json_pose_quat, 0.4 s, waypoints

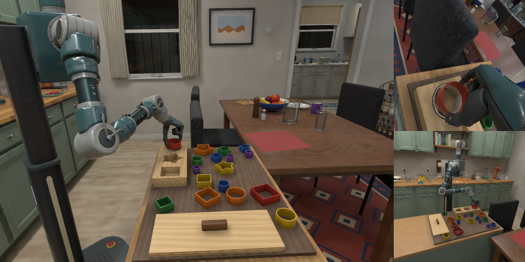R 405 -173 89, 0 -1 -100, 100 -2 0, 46, tips 15 4 125, 14 86 125, 6 45 63, -10 43 56, -22 41 51. Base. Camera -205 -971 492, 65 68 -34, 72 -70 -2
{"arm": {"position": [0.405, -0.173, 0.089], "rotation": [0.003, 0.713, 0.701, -0.001], "gripper": 0.046, "thumb": [0.015, 0.004, 0.125], "index": [0.014, 0.086, 0.125], "middle": [0.006, 0.045, 0.063], "ring": [-0.010, 0.043, 0.056], "little": [-0.022, 0.041, 0.051]}, "base": [0.000, 0.000, 0.000]}

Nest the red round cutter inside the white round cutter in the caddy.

{"arm": {"position": [0.404, -0.172, 0.073], "rotation": [0.004, 0.714, 0.701, -0.002], "gripper": 0.031, "thumb": [0.015, 0.017, 0.125], "index": [0.015, 0.074, 0.125], "ring": [-0.011, 0.044, 0.055], "little": [-0.021, 0.041, 0.051]}}
